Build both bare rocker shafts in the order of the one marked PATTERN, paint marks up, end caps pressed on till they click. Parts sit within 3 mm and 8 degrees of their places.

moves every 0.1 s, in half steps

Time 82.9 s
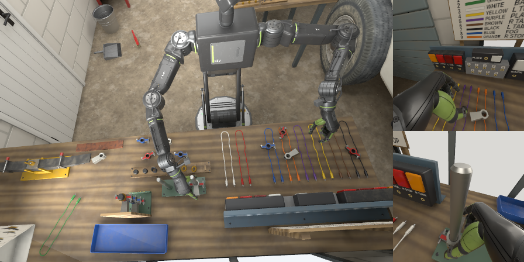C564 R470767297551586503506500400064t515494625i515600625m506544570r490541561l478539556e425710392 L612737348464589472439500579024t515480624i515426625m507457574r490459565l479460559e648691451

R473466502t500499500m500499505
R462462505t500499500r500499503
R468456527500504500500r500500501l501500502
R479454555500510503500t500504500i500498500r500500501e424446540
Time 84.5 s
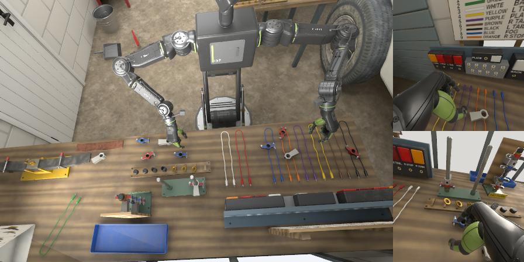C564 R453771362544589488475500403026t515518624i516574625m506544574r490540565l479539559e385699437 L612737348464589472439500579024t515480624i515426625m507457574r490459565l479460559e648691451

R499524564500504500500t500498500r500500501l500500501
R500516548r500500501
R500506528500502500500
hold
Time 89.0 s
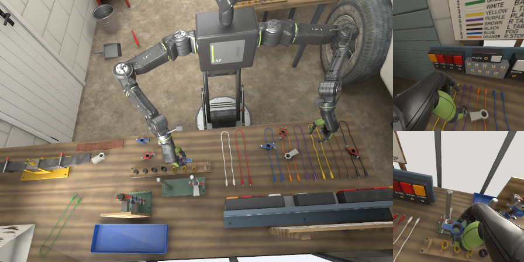C564 R459736323545589494486500401014t515526624i515567625m507544564r490541557l479541551e395685415 L612737348464589472439500579024t515480624i515426625m507457574r490459565l479460559e648691451

R531416443500498500500
R528422449r500502499l500501500
R519440463
R511458474497500500500
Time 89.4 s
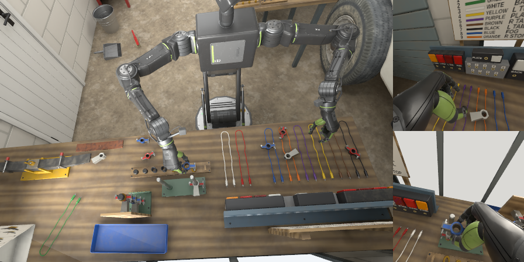C564 R465722313545589494487501401014t515526624i515567625m507545563r490543556l478542551e403678406 L612737348464589472439500579024t515480624i515426625m507457574r490459565l479460559e648691451

R504476487
hold
hold
hold
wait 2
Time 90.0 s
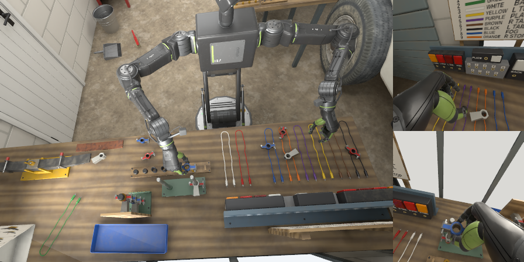C564 R465720312545589494487500401014t515526624i515567625m507545563r490543556l478542551e405678405 L612737348464589472439500579024t515480624i515426625m507457574r490459565l479460559e648691451

R497498503
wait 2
R499498501
hold
R501498499501498499500
R511498477500494500500
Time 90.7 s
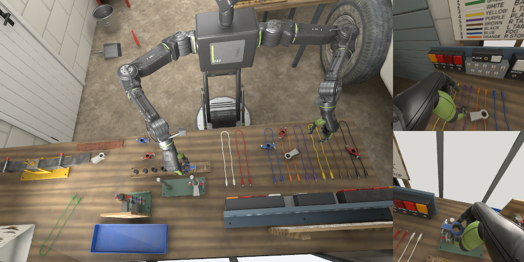C564 R465720311545589494487500401014t515526624i515567625m507545563r490543556l478542551e405678404 L612737348464589472439500579024t515480624i515426625m507457574r490459565l479460559e648691451

R522500457500490500500
R522502457500492500500
R515504470
R507504487
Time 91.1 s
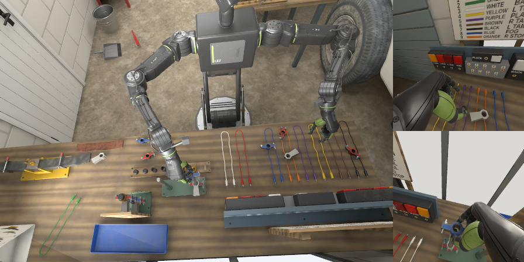C564 R470722303545589497492501400014t515526624i515567625m507545563r490543556l478542551e413680397 L612737348464589472439500579024t515480624i515426625m507457574r490459565l479460559e648691451

R500504500
R497506506
R497512503
R499516501
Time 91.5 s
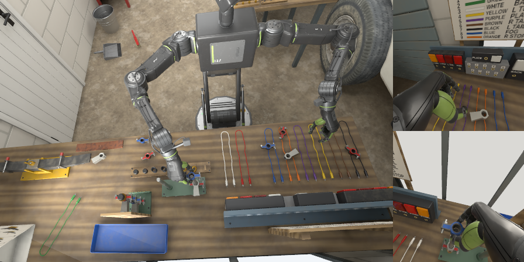C564 R470724303545589496492500400014t515526624i515567625m507545563r490543556l478542551e413681397 L612737348464589472439500579024t515480624i515426625m507457574r490459565l479460559e648691451

R499520501e503504497
R497536503e503510494
R497554503e503522494
R497582503e504538493
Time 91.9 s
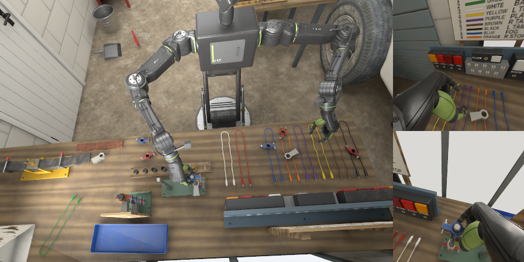C564 R470732302545589496492500400014t515526624i515567625m507545563r490543556l478542551e413684397 L612737348464589472439500579024t515480624i515426625m507457574r490459565l479460559e648690451

R497602503500498500500e508546491
R497608503
R499602504
R499576504
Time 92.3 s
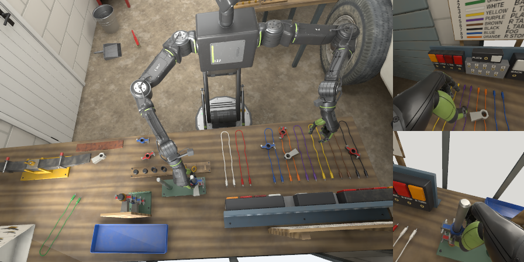C564 R470756303545589497493500400014t515526624i515567625m507545563r490543556l478542551e415695395 L612737348464589472439500579024t515480624i515426625m507457574r490459565l479460559e648691451

R499544501t500513497i502488497
R500518503t500504499i501496499
R499506504t500499500i500501500
Rt500497500i500503500
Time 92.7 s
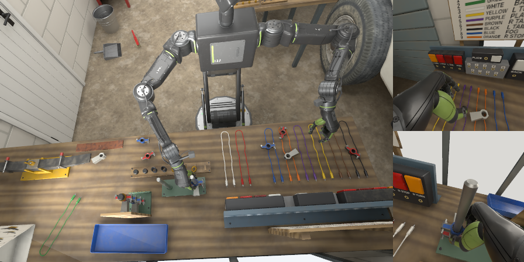C564 R470762303546589497493500400016t515526624i515568625m507545563r490543556l478542551e416698395 L612737348464589472439500579024t515480624i515426625m507457574r490459565l479460559e648691451

Rt500495500i500504500
Rt500493500i500507500m500499505r500498504l501498502
Ri500505500m500498507r500499503l501497503
Rt500497500m500499508r500498507l500498505
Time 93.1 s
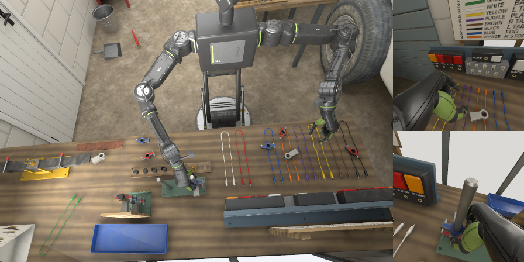C564 R470763303545589497493500400025t515519624i515575625m507543567r490542559l479540553e416698395 L612737348464589472439500579024t515480624i515426625m507457574r490459565l479460559e648691451

Rm500500506r500500504
Rm500501504r500500504l500500503
R499496501r500500502
Rr500500502l501500502
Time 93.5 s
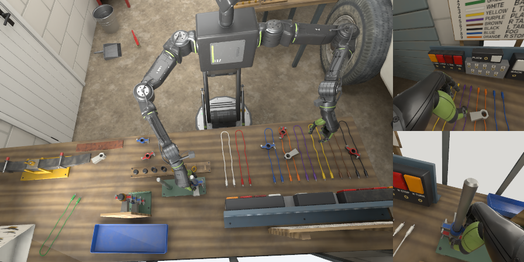C564 R470762302545589497493500400026t515518624i515575625m507544573r490541564l478539557e416698395 L612737348464589472439500579024t515480624i515426625m507457574r490459565l479460559e648691451

Rm500500501
Rr500500502l500500502
Rr500499501
R497490503t500497500i500503500r500499501l500500501
R493480504
R482470504
